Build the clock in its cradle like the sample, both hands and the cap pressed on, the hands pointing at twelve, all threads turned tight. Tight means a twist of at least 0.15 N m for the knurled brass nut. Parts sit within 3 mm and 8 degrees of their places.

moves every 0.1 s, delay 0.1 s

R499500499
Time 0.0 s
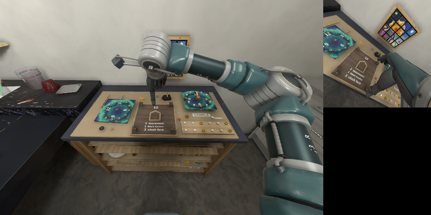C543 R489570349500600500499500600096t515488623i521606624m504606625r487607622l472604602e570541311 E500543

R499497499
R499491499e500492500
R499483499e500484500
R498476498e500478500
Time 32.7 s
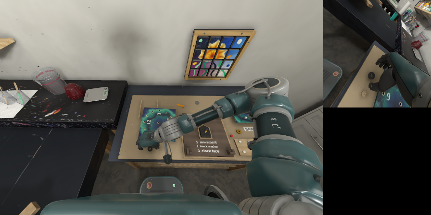C554 R481647293500600500400500501062t515508624i521585626m504585625r487586621l473588609e580567309 E500554

Re515537479
Re512537478
Re510537477
R500500499e507537475
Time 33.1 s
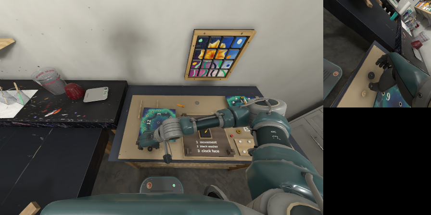C554 R481647293499600500400499500062t515508624i521585626m504585625r487586621l473588609e586583301 E500554

Re505536474
Re502536473
R499501500e499536472
Re496535471
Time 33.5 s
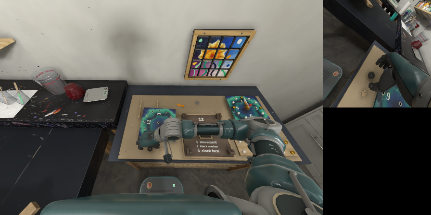C554 R481647293499600500400499501062t515508624i521585626m504585625r487586621l473588609e588598291 E500554

Re494531473
R499500499e495520482
hold
hold
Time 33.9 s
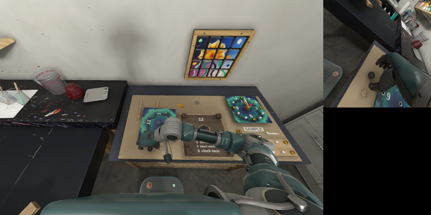C554 R481648293499600500400499501062t515508624i521585626m504585625r487586621l473588609e586610281 E500554

R499505499t500501500m500498500r500498500l500499500
R499510498500499499500t500505500i500496500m500495500r500495500l500495500
R499512498r500495500
R498509499t500504500i500496500m500495500r500495500l500496500
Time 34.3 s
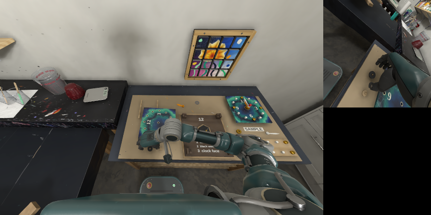C554 R481650293500600500400500500056t515511625i521583626m504582625r487582621l473584610e585611280 E500554

R499509499t500504500i500496500l500497500
R499508499t500501500i500499500m500499500r500498500
R499507499t500510499i500495499m500497499
R499505499t500501500i500499500m500499500
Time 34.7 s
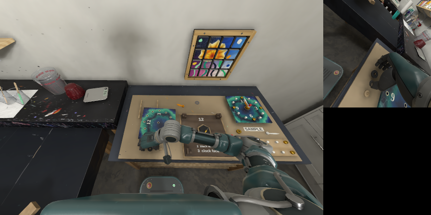C554 R481654293500600500400500500049t515515624i521580626m504578625r488578621l473580609e585612279 E500554

R499504499t500509499i500494500m500497500
Rt500497500i500500501m500501500
Ri500501500
hold
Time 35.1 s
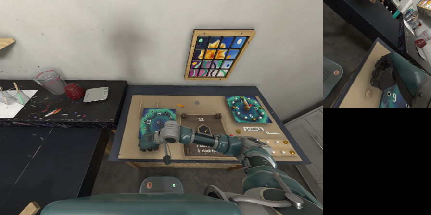C554 R481655293500600500400500500040t515521624i521575626m504576625r488578621l473580609e585612278 E500554

hold
hold
Rt500503500i500497500m500498500r500497500l500498500
Rt500505500i500495500m500495500r500495500l500496500
Ri500495500r500495500l500496500
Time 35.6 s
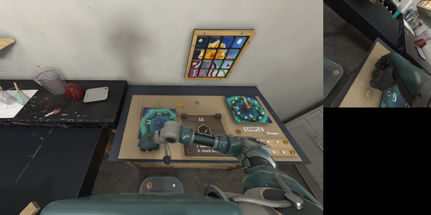C554 R481655293500600500400500500041t515519624i521575626m504575625r488576621l473578609e585612278 E500554

Rt500504500i500494500m500495500r500495500l500496500
Rt500503500i500494500m500496500r500495500l500496500
Rt500503500i500494500m500496500r500495500l500496500
Rt500503500i500494500m500496500r500495500l500496500
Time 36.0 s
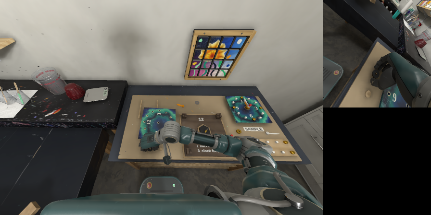C554 R481655293500600500400500500032t515523624i521568626m504570625r488570621l472573609e585612278 E500554

Rt500504500i500494500m500496500r500495500l500495500
Rt500504500i500494500m500496500r500495500l500495500
Rt500504500i500494500m500496500r500495500l500495500
Rt500501500i500499499m500495500r500495500l500495500
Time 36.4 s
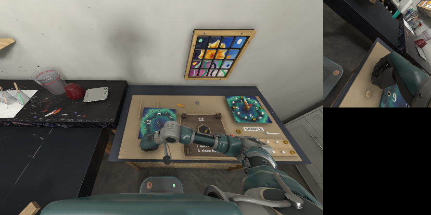C554 R481655293500600500400500500021t515527624i521562626m504565625r488563621l472567609e585612278 E500554

Rt500499500m500495500r500495500l500494500
Rt500502500i500496499m501500500r500495500l500493500
Rt500508498i500493499
Rt500512497i500492498m500499499
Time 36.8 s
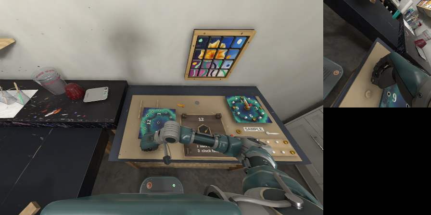C554 R481655293500600500400500500021t515526625i521561626m504563626r488557622l472560610e585612278 E500554

hold
Rt501510498i499492498m500496499r500499500l500499500
hold
hold
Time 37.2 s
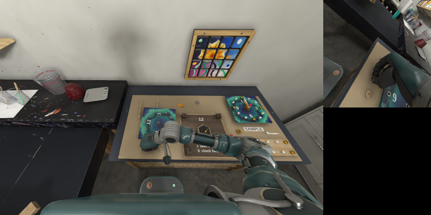C554 R481655293500600500400500500018t515528624i521560626m504564625r488556621l472558609e585612278 E500554

hold
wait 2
R499499500
R499497500
R499493500
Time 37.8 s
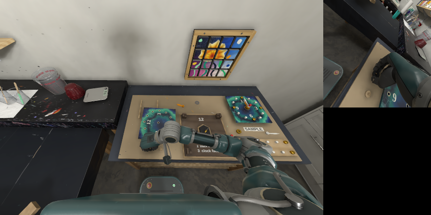C554 R481655293500600500400500500018t515528624i521560626m504563626r488555621l472557609e585612279 E500554

R499491499
R500490499t501511497i499491497
R502490499t500504499i500495498
R508489501500499500500t500504499i500496499m500498499r500498500l500498500
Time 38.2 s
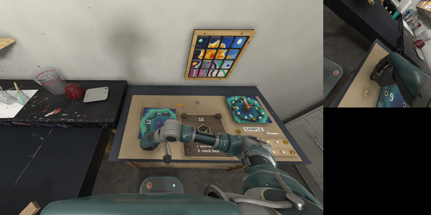C554 R481651293500600500400500500003t516538622i520552624m504560625r488555621l472557609e585611279 E500554

R518489504500497500500t499494503i501503502m500499501l500497500
R523491506500496500500t499497503i500501502m500497501r500496500l500496500
R515496504500497500500t499500502i500499501m500497501
R504499501t500505500i500497500m500495500
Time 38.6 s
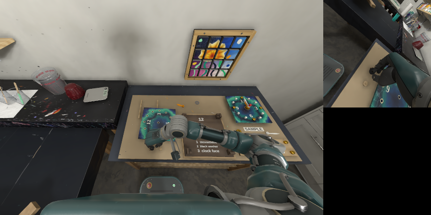C554 R489647295500600500400500496004t515536625i521553625m504557625r488552622l472553610e592605279 E500554

Rt500506500m500495500
Rt500505500m500495500
Rt500501500i500504501m500496499
R500500499t500486503i500519504m501490489r501494495l502498499
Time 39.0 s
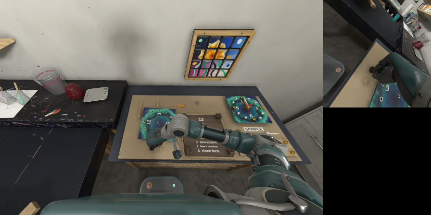C554 R489647295500600500400500495000t515541625i521553626m504551625r488551622l472553609e592605279 E500554

Rt499469503i498532503m502486471r503484479l507489490
Rt501459500i497540499m501493458r503485459l510482471
Rt501466497i496533495m501501466r501495457l505488458
Rt501477496i496521495r499506471l500500466
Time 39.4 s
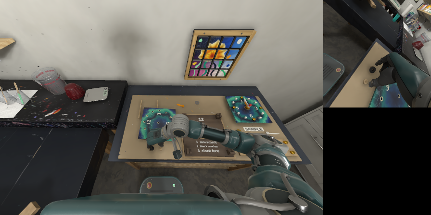C554 R489647295500600500400500495052t515500626i518596627m506540582r491534579l481535580e592605279 E500554

Rt500487497r499506488l499504481
Ri498505498m500502497l499502494
Rt499501500i499499500r500501498l500500497
R498500500500503500500t499509501i499493501m500501498
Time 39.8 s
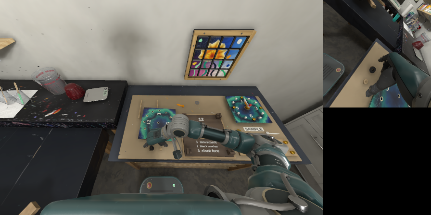C554 R489647295500600500400500495069t515489623i515603625m506543575r490540567l479539561e592605279 E500554

R497500501500508500500t500513501i500489501
R496500501500512500500t500512499i500491500
R495500501500515500500t500511493i500494498
R495499501500518500500t500511486i500493490
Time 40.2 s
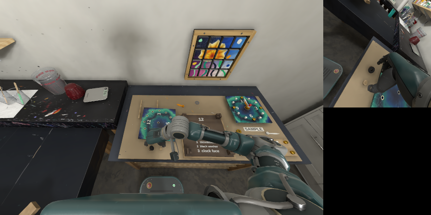C554 R488647296500600499400500508048t515503624i515590626m506543574r490540566l479539560e592607277 E500554

R495499501501519500500t501510485i501489483
R496500501501520500500t501509489i501490484
R496500500500520500500i500497492
R496501500500520499500i500497498
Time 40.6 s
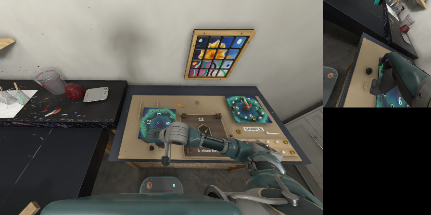C554 R486647297499600500408499538027t516518607i516577608m506543574r490540566l479539560e589613272 E500554

R496501500500520499500t500503499i500499499
R497501499500520499500t500501500
R497501498500520500500i500498500
R497502498501520500500t500503499i500495499m500500498r500500499l500501499
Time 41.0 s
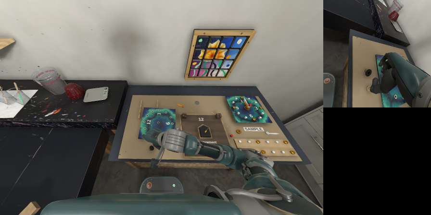C554 R485647297500600499420500560025t516520606i516576607m506543574r490540566l479539560e585618268 E500554

R498503498501520499500t500499500i500500501m500500499l500500499
R498503498500519499500t500499500i500501500m500500501r500500501l500500501
R498503497500519500500m500500501r500500501l500500501
R499504497500519500500
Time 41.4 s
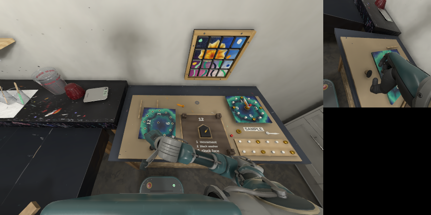C554 R485649296500600500443500582025t516519606i516575607m506543574r490540566l478539560e577627261 E500554

R499504496500518499500
R499504496500515499500
R499504497501513499500
R499505497501510500500
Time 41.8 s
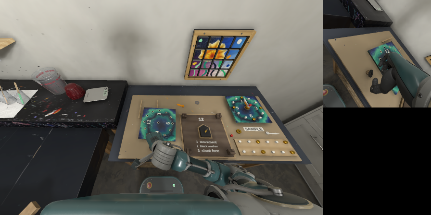C554 R485650295500600500461500592025t516519606i516575607m506543574r490540566l478539560e572630256 E500554

R499505497500507500500e496503496
R500503498
hold
hold
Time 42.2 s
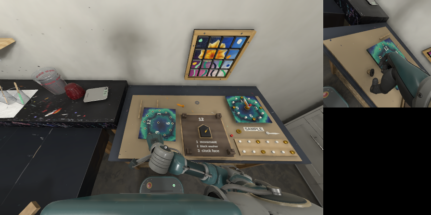C554 R485652295500600500469500595025t516519606i516575607m506543574r490540566l478539560e570632254 E500554

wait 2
R497505500
R496510500501498499500t500503500i500497500m500500499r500500499l501500499
R496513500t500501500i500498500m501500500r500499500l501500500
R497512499500498500500t500502500i500498500m501500500r500500499l500500499
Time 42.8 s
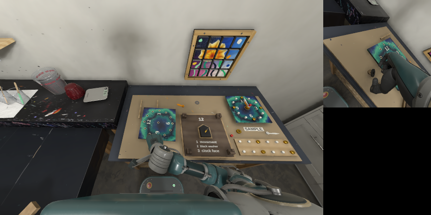C554 R484654295501600500467500594023t516521606i517573607m506543574r490540566l479539559e570632254 E500554

R498510499t501500500i500500501m500500501r500500501l500500501
R499508499t500501500i500498500m499500500r500501500l500500499
Rt500499500i500501500r500500501l501500500
Ri500501500
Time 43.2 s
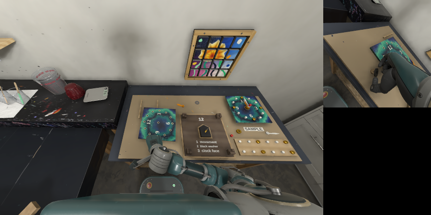C554 R484658295500600500466500594021t517521606i517572608m506543574r490540566l479539560e571632253 E500554

R499500499i500501500
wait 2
Rt501505500i501495500
hold
R499501500i500495500
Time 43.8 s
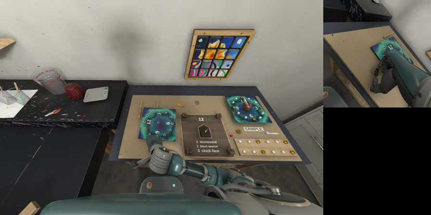C554 R484658295500600500466500594019t517523606i517570608m506543574r490540566l479539559e571632253 E500554

Rt500502500i500495500
Ri500495500
Rt500502500i501495500
Rt500503500i500497500
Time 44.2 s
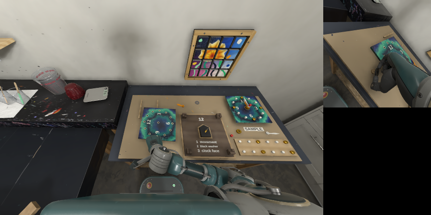C554 R484659295500600500466500594013t517526607i517565608m506543574r490540566l479539559e571632253 E500554

Rt500501499i500499499r500500499
Rt500502499i500497498m500500497r500500497l500500498
hold
Rt501503499i501496499m501500497r500500497l500500497
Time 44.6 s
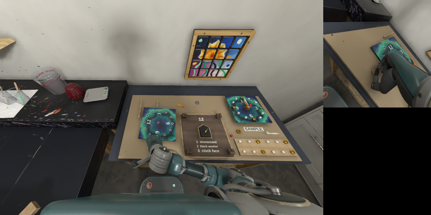C554 R484658295500600500466500594011t517527606i518564608m506543572r490540565l479539558e571632253 E500554

Rt500502499m501500497r500500497
R499500499m500500497r500500497l500500498
Rm500500497l500501498
hold
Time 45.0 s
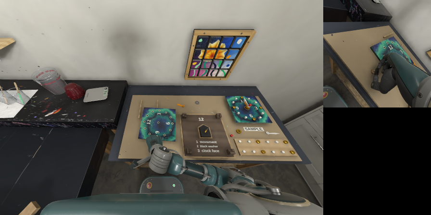C554 R484658295500600500466500594011t517528607i518564608m506543568r490540561l479539555e571632253 E500554

R499500499m500501499r500501499l500501499
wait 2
R500499499r499501499l500500499
R501499498
R504499497
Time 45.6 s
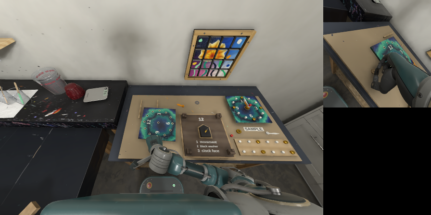C554 R484658295500600500466500594011t517528607i518564608m506544567r490541559l478540554e571632253 E500554

R507499495
R509499494
R509500494
R507501494
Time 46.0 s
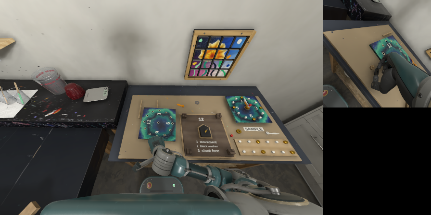C554 R488658293500600500466500594011t517528607i518564608m506544567r490541559l478540553e575630251 E500554

R505501495
R501503496
R499504498
R498505499
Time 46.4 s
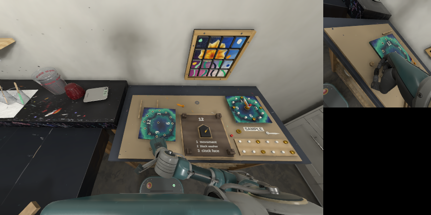C554 R489659292500600500466500594011t517528607i518564608m506544567r490541559l478540553e577630249 E500554

R498504500
R498503499
R499504499
hold
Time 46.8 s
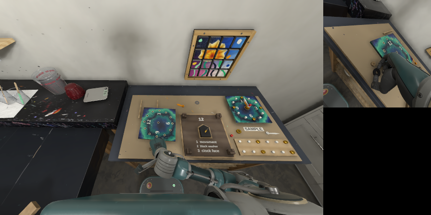C554 R489660292500600500466500594011t517528607i518564608m506544567r490541559l478540553e576630249 E500554

hold
hold
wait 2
R499501499t500501499i500498499
R499500499t501500500i500499500
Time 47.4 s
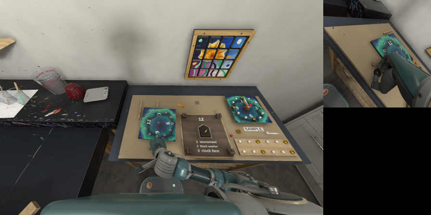C554 R488660292500600500466500594011t517528606i518564608m506544567r490541559l478540553e577630249 E500554

Rt500499500i500501500
Rt499498500i500502500
Rt499497500i500503500
Rt500497500i500503500
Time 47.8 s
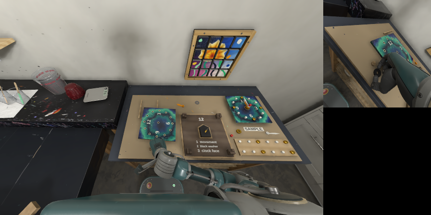C554 R488660292500600500466500594014t517526606i518566607m506544567r490541559l478540553e576630249 E500554

Rt500497500i500504500
Ri499504500
R501499500
R502499500
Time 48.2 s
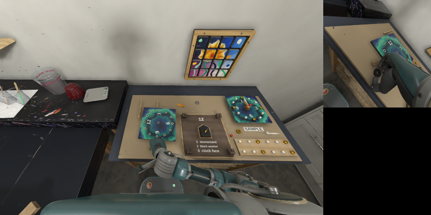C554 R489660292500600500466500594019t517523606i517570607m506544567r490541559l478540553e577630249 E500554

R502500500i500501500m500500502r500500501l500500501
R500501500m500499504r500500502l501499503
Ri500499500m500499505l501498503
Rm500500504r500500502l501499503
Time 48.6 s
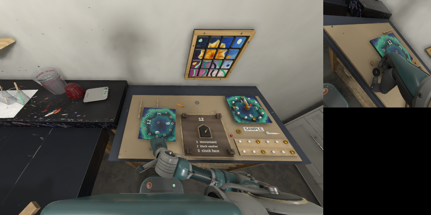C554 R489660292500600500466500594019t517523606i517571607m506544570r490541561l479540555e577630249 E500554

Rr500500502l500500502
Ri500500501r500500502
Rr500500502l500500501
Rr500499501
Rt500503500i500497500m500500502r500499503l501500502
Rt500505500i500495500r500499502
